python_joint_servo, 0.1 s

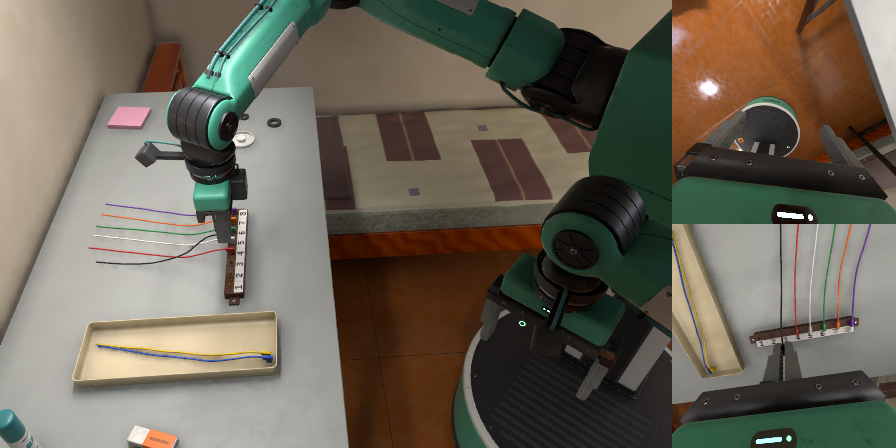R joints -43 114 32 91 107 -76 59, 557 -546 89, 0 0 -100, -71 -71 0, 4. L joints 90 9 -77 98 -88 103 -91, 497 -66 149, 0 0 -100, 0 -100 0, 110. Torso joints 489. Camera 926 -6 702, -56 -47 -69, -65 76 1
right.servo_j([-0.748, 1.985, 0.551, 1.597, 1.868, -1.332, 1.031])
right.gripper.move(0.004)
left.servo_j([1.575, 0.162, -1.341, 1.714, -1.534, 1.799, -1.585])
left.gripper.move(0.110)
torso.move(0.489)

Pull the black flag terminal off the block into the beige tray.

right.servo_j([-0.664, 1.999, 0.563, 1.581, 1.887, -1.419, 1.025])
right.gripper.move(0.000)
left.servo_j([1.576, 0.163, -1.340, 1.715, -1.534, 1.800, -1.584])
